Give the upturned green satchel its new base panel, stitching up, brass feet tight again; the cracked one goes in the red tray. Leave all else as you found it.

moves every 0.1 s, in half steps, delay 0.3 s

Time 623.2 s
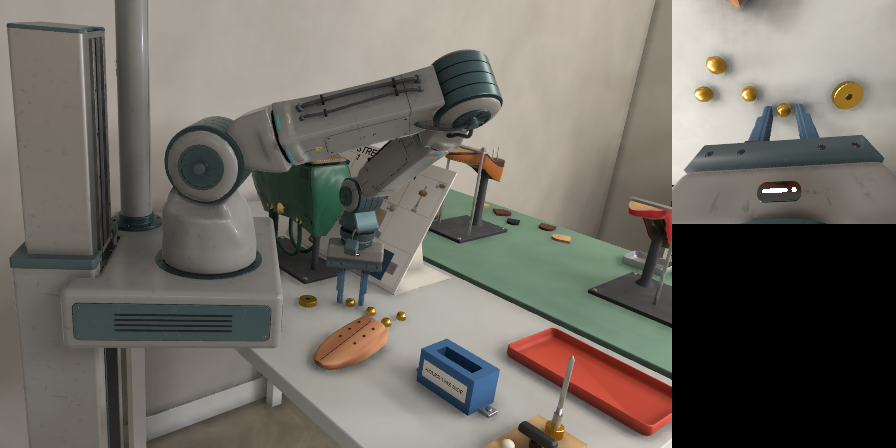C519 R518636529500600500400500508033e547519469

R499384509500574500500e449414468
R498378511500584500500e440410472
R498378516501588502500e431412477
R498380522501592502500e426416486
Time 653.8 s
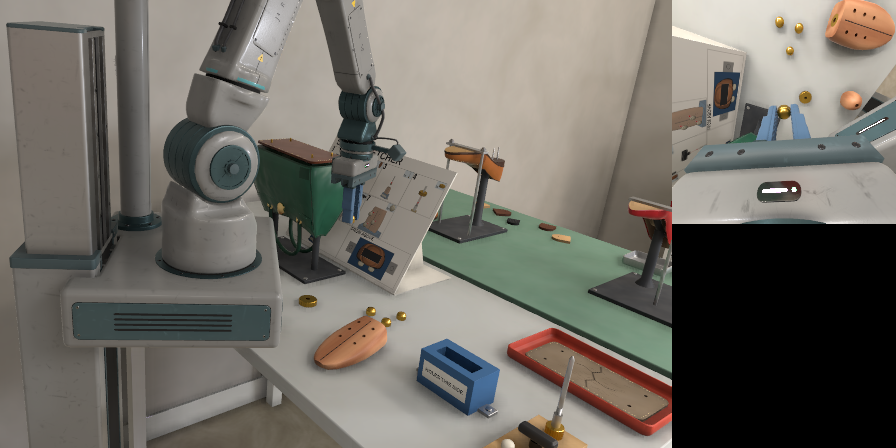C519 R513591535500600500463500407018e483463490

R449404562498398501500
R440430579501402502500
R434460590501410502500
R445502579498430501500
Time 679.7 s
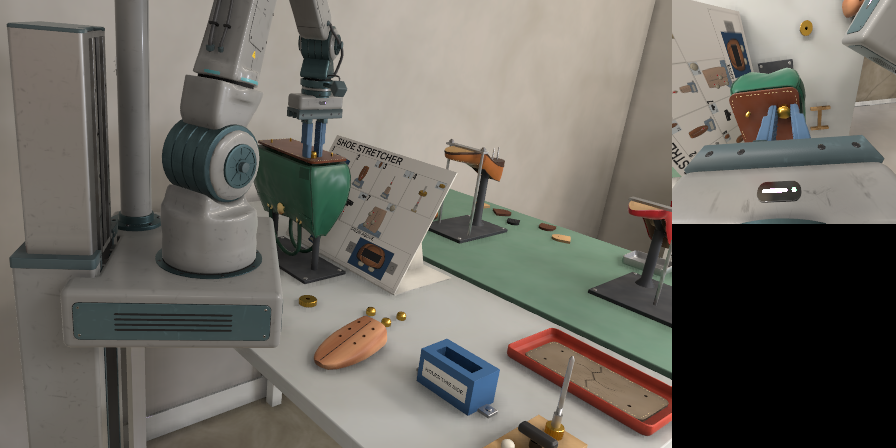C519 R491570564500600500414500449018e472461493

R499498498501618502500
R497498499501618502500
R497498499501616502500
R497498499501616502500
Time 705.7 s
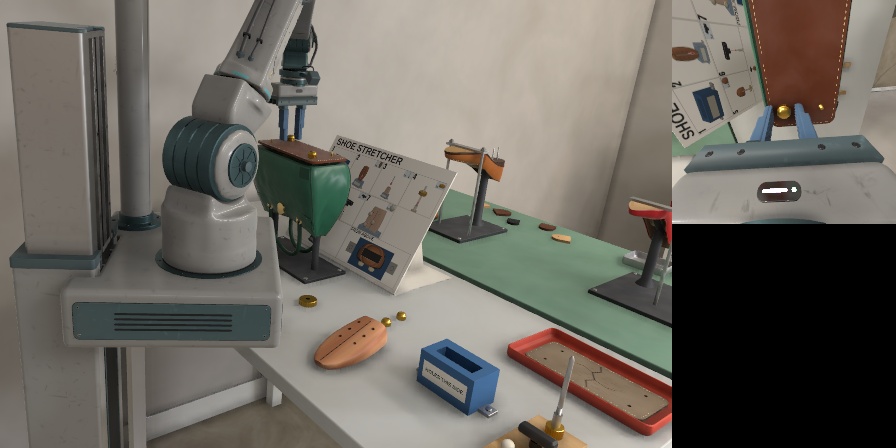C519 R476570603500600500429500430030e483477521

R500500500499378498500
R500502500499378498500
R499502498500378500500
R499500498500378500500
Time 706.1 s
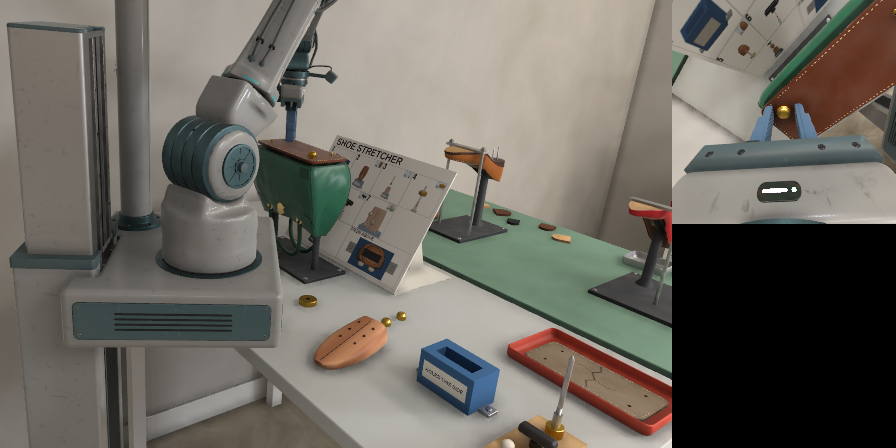C519 R476570603500600500511500401030e490480521

R502500499500386500500
R500500500500428500500
R500500500500472500500
hold
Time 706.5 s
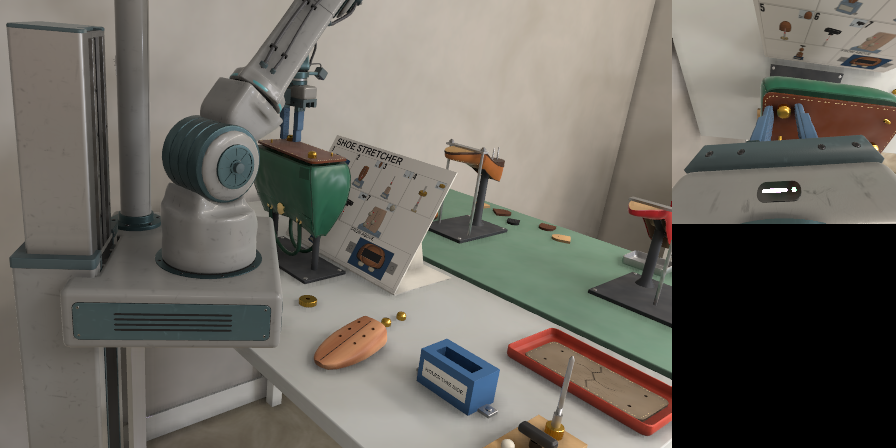C519 R476570603500600500584500446030e498484521

hold
R500500500500552500470
R500498500500600500500
R497498499500622500500
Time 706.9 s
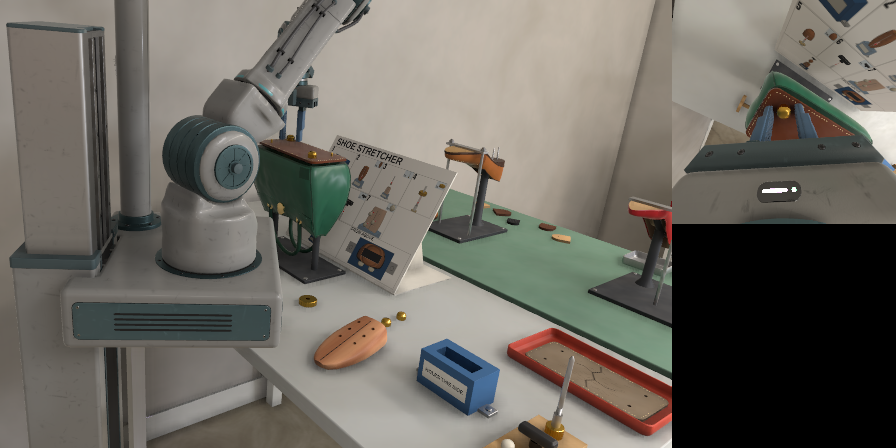C519 R476570603500600501597500477030e501486521

R499498498501622502500
R499498498501622502500
R499498498500622500500
R499498498500622500500
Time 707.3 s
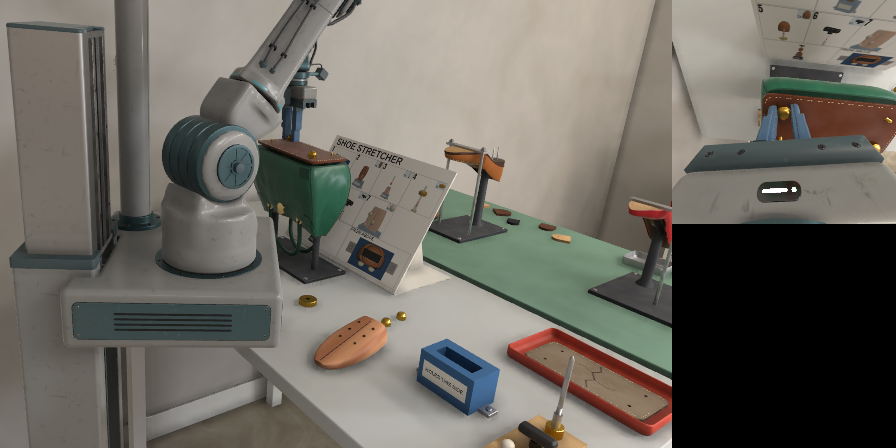C519 R477570603500600500569500427019e496483521

R499498498500622500500
R499498498502622499500
R499496498502622499500
R499496498501622502500
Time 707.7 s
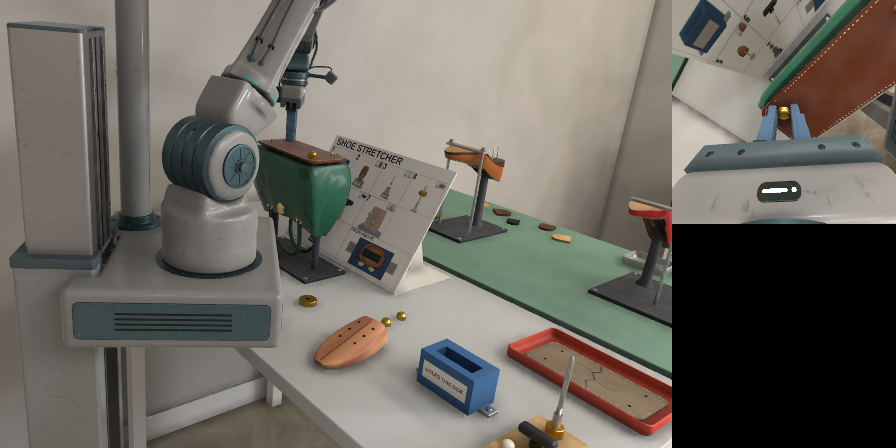C519 R477570603500600500497500400019e488479521

R499496498501622502500
R499496498500622500500
R499496498500622500500
R499496498500622500500
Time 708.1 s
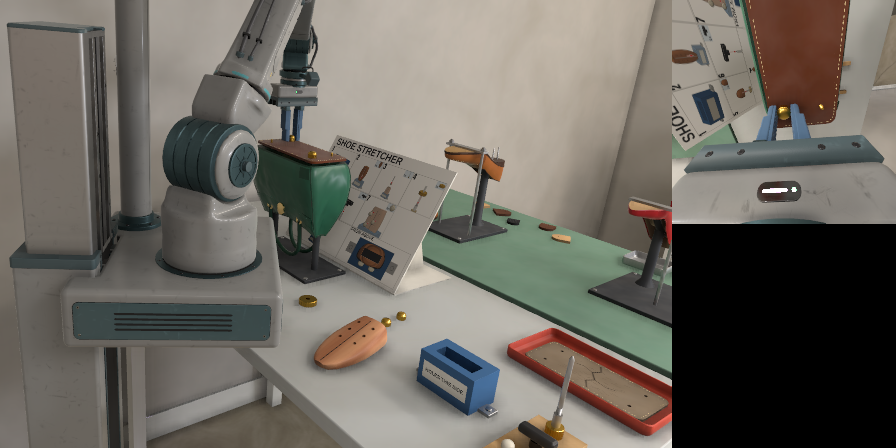C519 R477570603500600500414500449019e481477522

R499496498502622499500
R499496498503622501500
R499496498501622502500
R499496498501622502500
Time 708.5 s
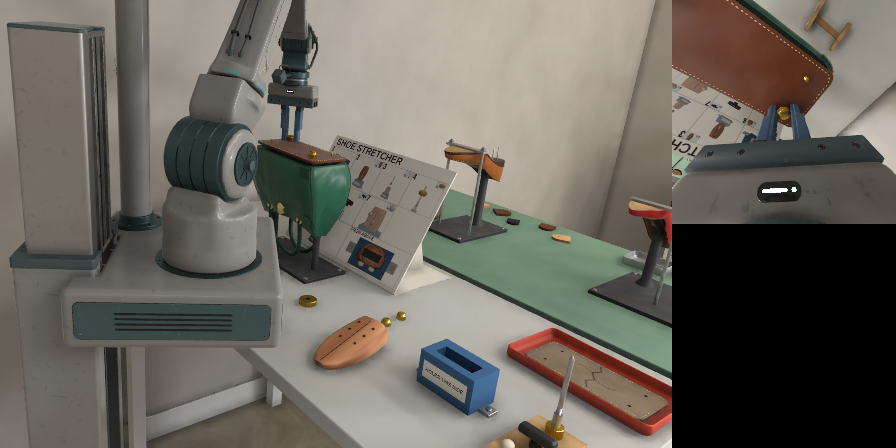C519 R477570603500600500406500535019e474476522

R499496498501624502500
R499496498500624500500
R499496498502622499500
R499496498502622499500
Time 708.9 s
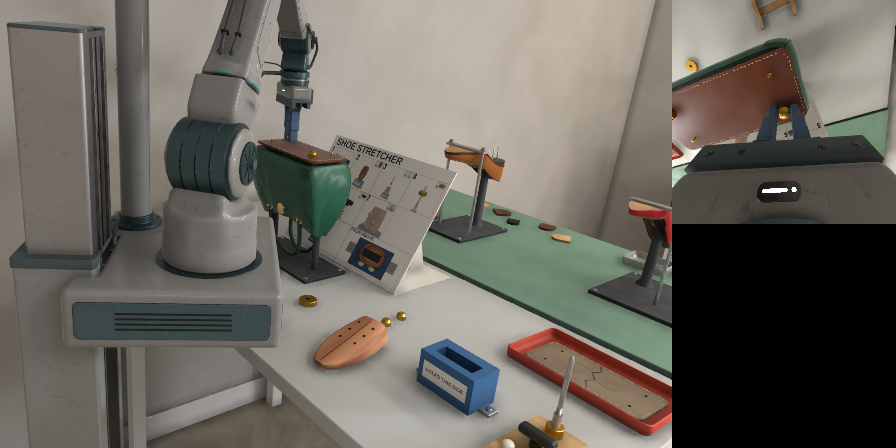C519 R477570603500600500469500595019e469475523

R499496498502606499514e469500503
R499496498500522500511
R499498498500432500500
R504500500500386500500
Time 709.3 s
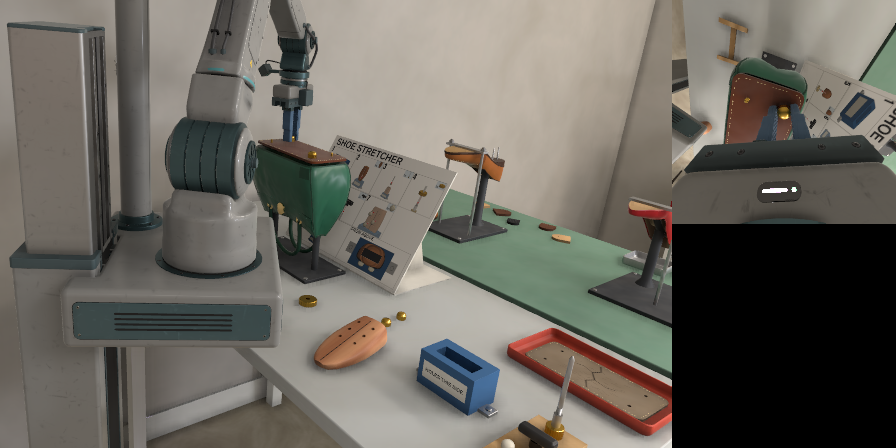C519 R477570603500600500556500583019e463475524

R502500499500378500500
R499500498499378498500
R500500500499378498500
R500500500500378500500
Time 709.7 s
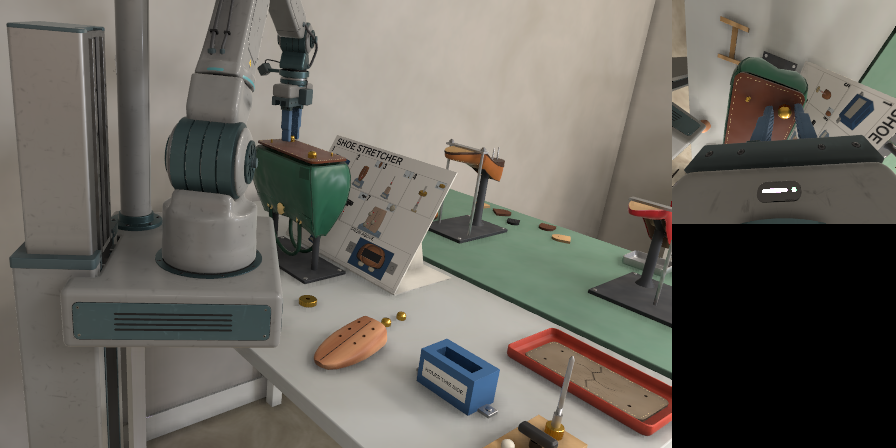C519 R476570603500600500544500590030e464475523

R500500500500378500500
R502500499499378498500
R500500500497378499500
R500500500497378499500
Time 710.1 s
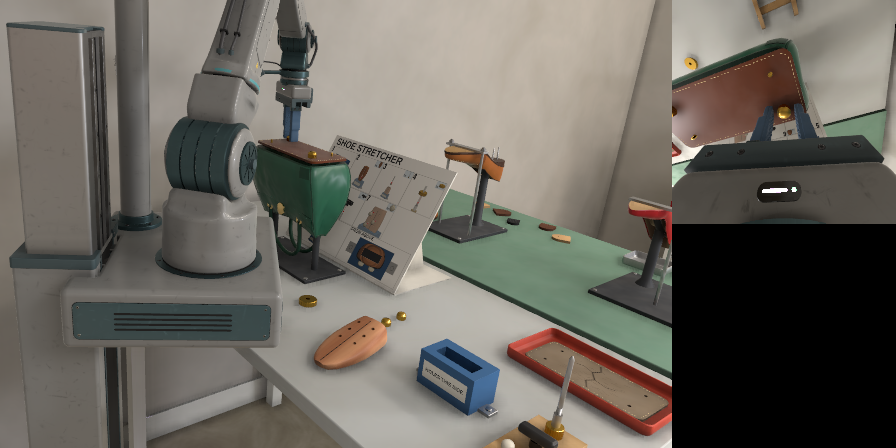C519 R476570603500600500447500585030e470475522

R500500500500378500500
R499500498500378500500
R501500497499378498500
R500500500499378498500
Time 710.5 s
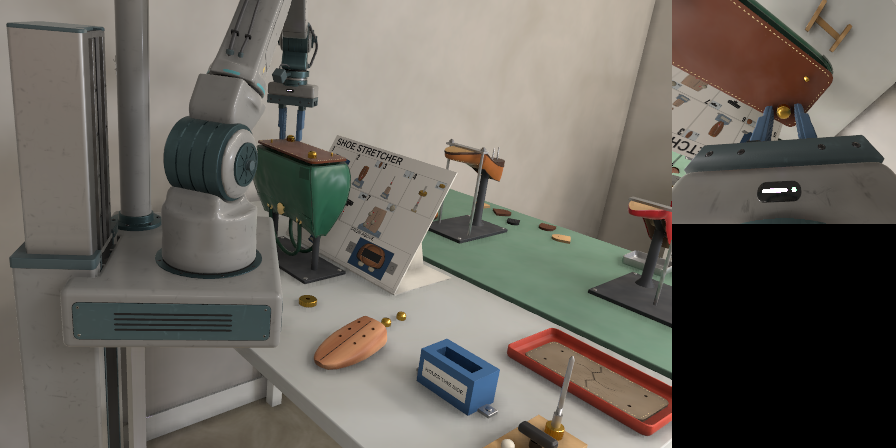C519 R476570603500600500403500523030e476476522

R500500500497378499500
R500502500498378501500
R500502500500378500500
R502500499500378500500
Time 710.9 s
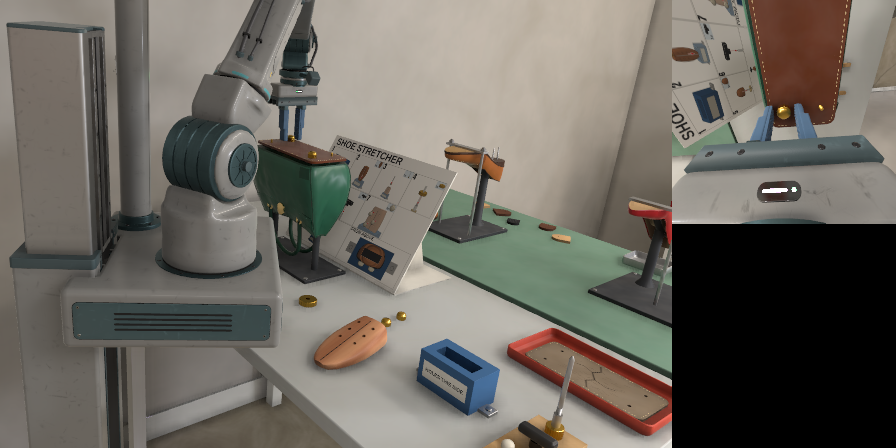C519 R477570603500600500421500438030e483477521

R500498500499378498500
R500500500499378498500
R499500498500378500500
R500500500500378500500
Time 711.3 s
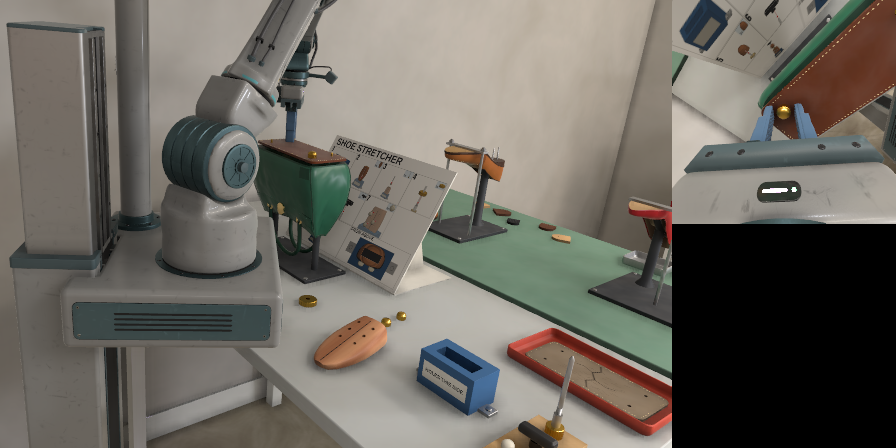C519 R476570603500600500499500400030e490480521

R502500499500386500500
R500502500500428500500
R499500498500472500500
hold
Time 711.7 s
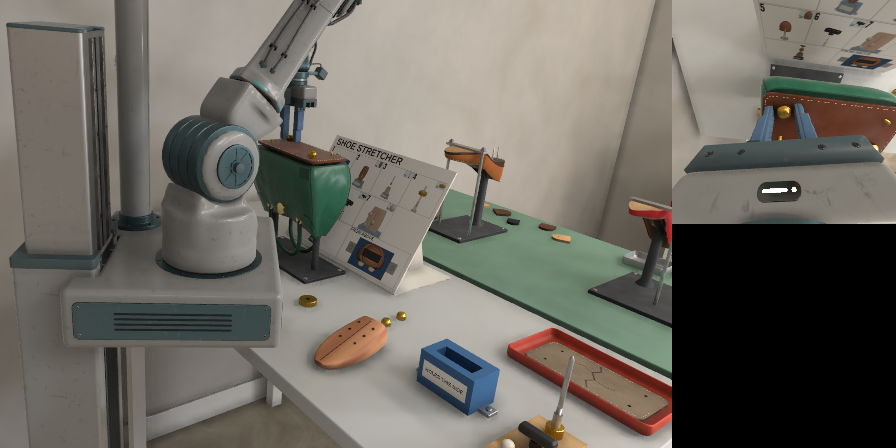C519 R476570603500600500584500446030e498484521

R500500500
R500500500500510500470
R500500500500548500500
R500498500500592500500
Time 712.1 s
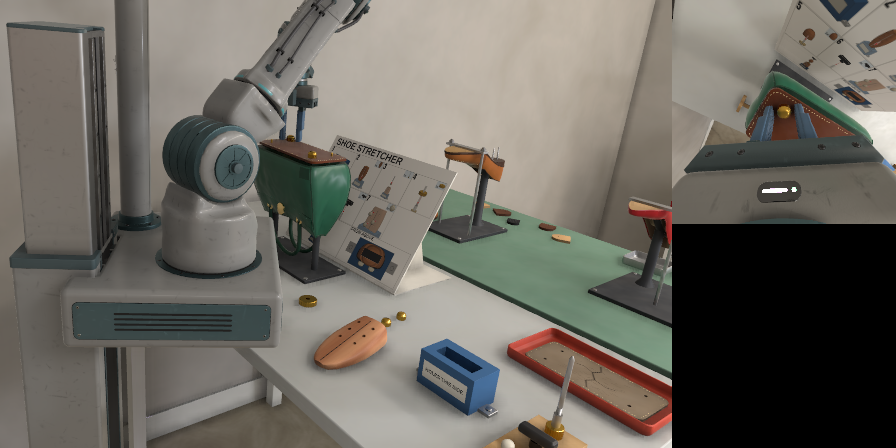C519 R476570603500600501597500477030e501486521

R500500500500614500500
R500500500501616502500
R500498500501616502500
R500498500500618500500
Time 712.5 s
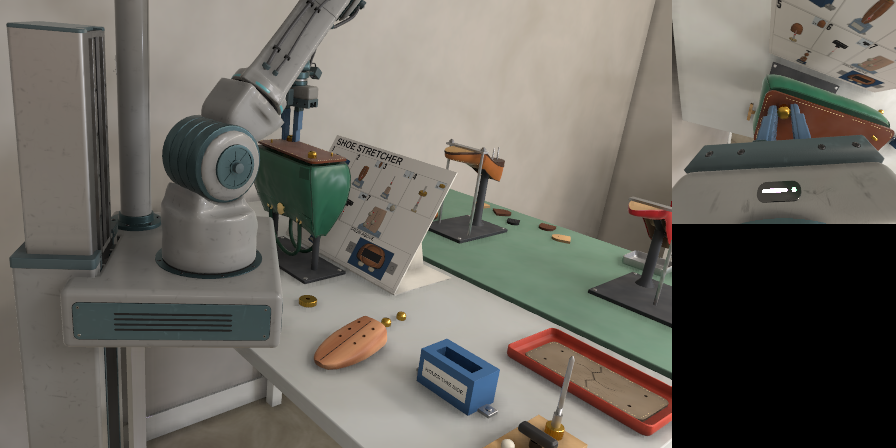C519 R476570603500600500584500445019e497484521

R499498498502618499500
R499498498502618499500
R499498498500616500500
R499498498501616502500
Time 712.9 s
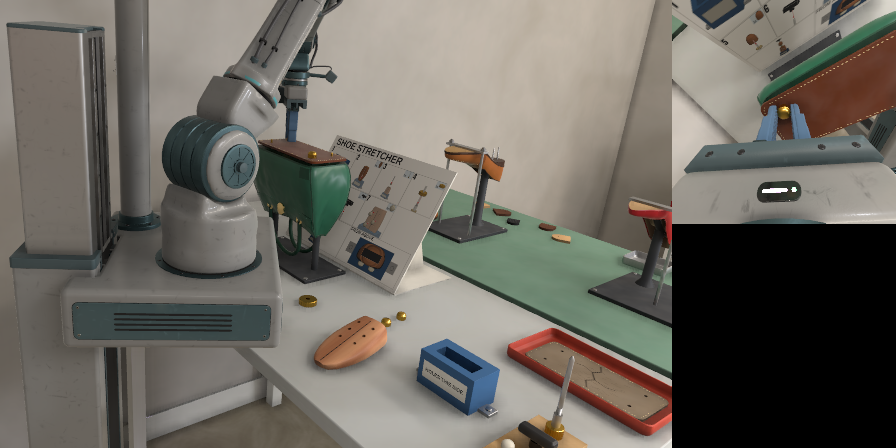C519 R476570603500600500513500401019e490480521

R499498498501616502500
R499498498500618500500
R499498498500618500500
R499498498500618500500
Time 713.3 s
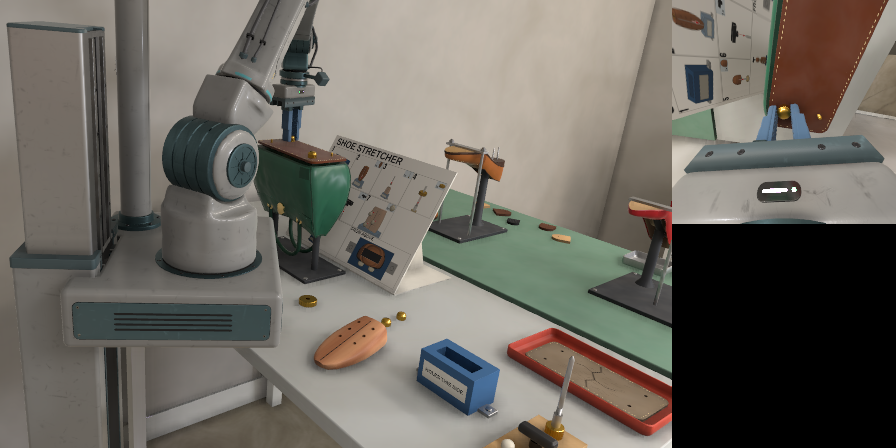C519 R476570603500600500434500425019e483478521

R499498498500616500500
R499498498502616499500
R499498498503618501500
R499498498501618502500
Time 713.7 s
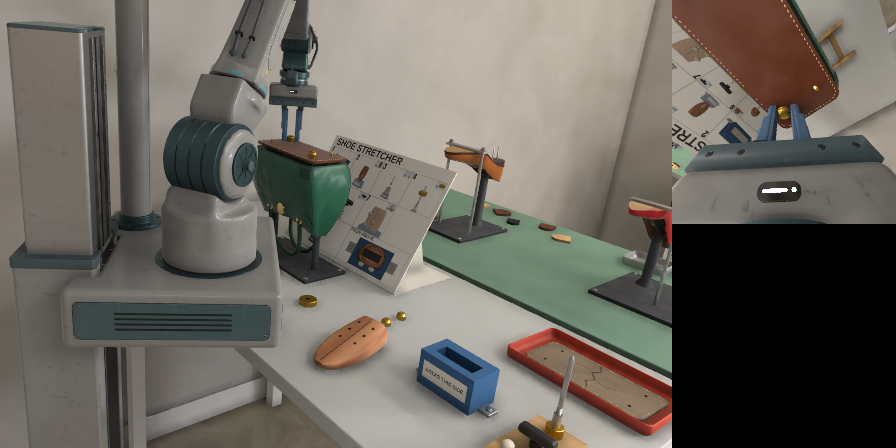C519 R477570603500600500400500491019e477476522

R499498498501616502500
R499498498501616502500
R499498498500618500500
R499498498500616500500
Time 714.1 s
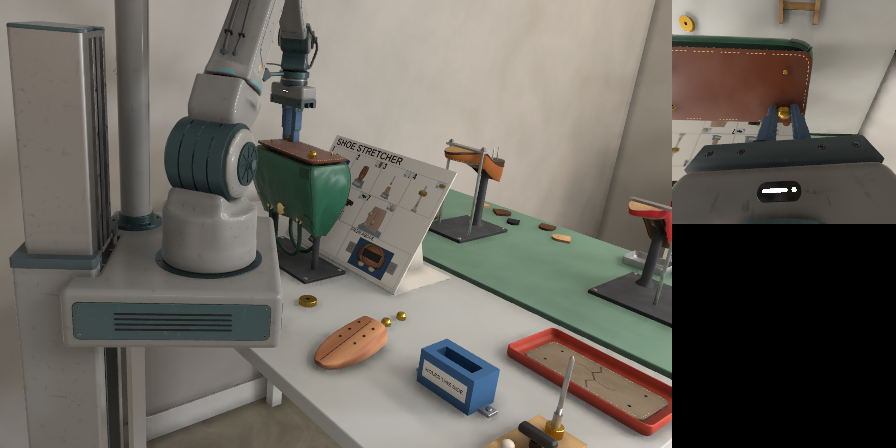C519 R477570603500600500436500577019e471475523

R499498498502606499500
R499496498502596499500
R499496498501580502500
R499498498501564502500
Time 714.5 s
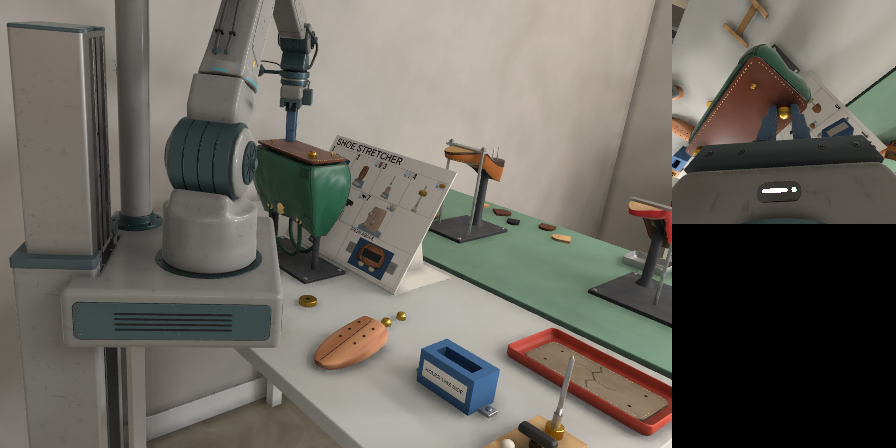C519 R477570603500600500516500599019e465475523

R501498497500550500500
R501498497500540500500
R499498498500528500500
R499498498500518500500
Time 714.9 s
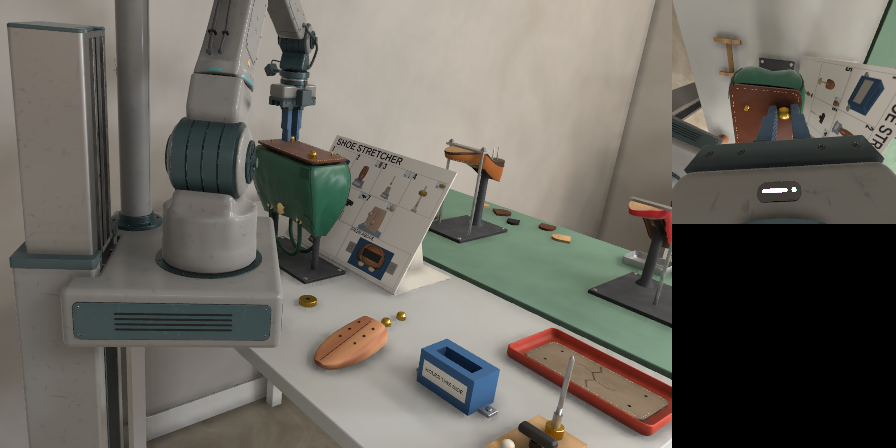C519 R476570603499600500568500573018e462475524

hold
R499498498500504500500
hold
hold
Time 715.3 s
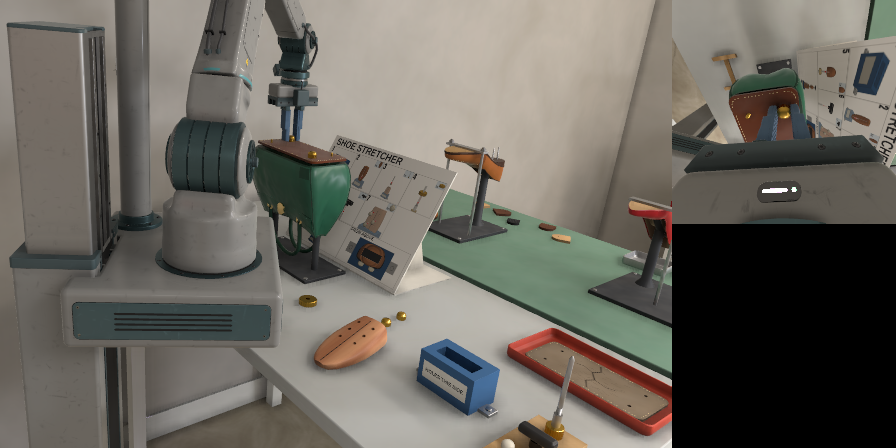C519 R477570603500600500582500557019e460475524

R499498498500500500515
R499498498500500500514
hold
hold
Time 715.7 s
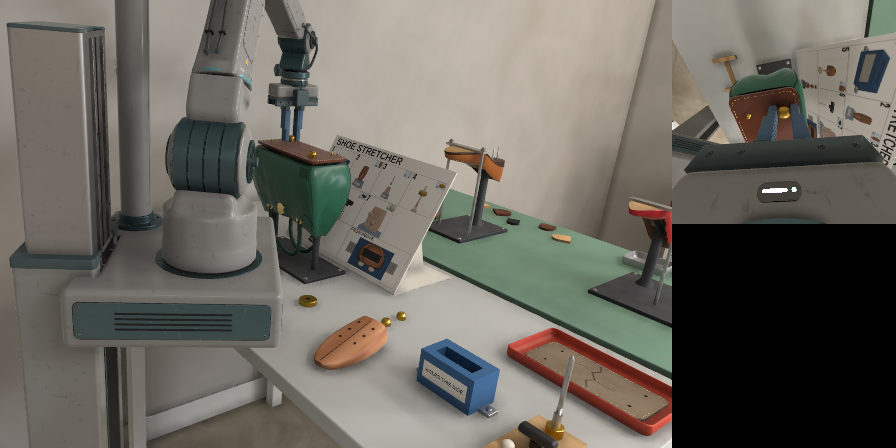C519 R477570603500600500583500556019e460475524

R500496500
R502480499
R504462494500496500503
R515446477500486500500
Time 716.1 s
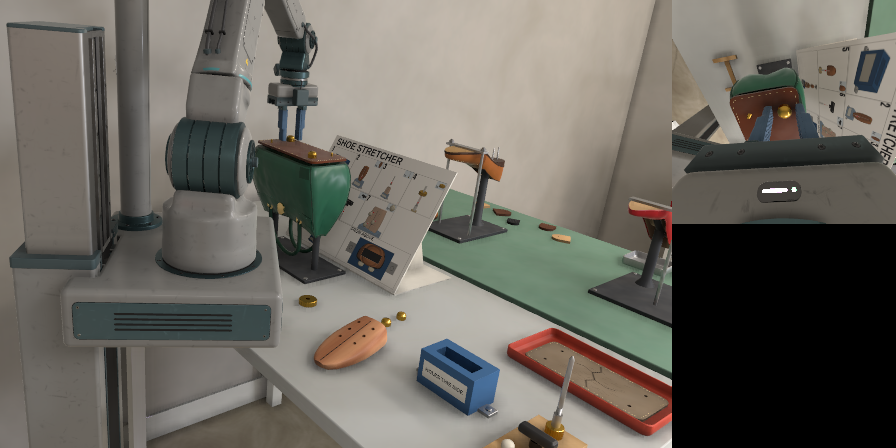C519 R476570603500600500583500556033e460475524

R530440454500474500500
R549448426500462500500
R564464405500454500500
R573484393499448498500
